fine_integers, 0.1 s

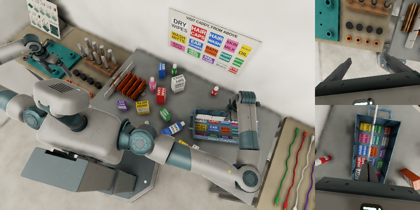R 362 -645 926, 1 0 -100, -99 -10 -1, 3. L 400 430 1004, 0 0 -100, 0 -100 0, 128. Base. Camera -82 -362 1890, 41 13 -90, 24 -97 -3
36220,-64532,92553,-23267,21037,-49,334,40046,42982,100445,-31404,-5,28,12800,0,0,0

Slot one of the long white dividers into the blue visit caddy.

36087,-64446,90172,-23267,21037,-44,0,40036,42967,100456,-31419,-5,26,12800,0,-3,3
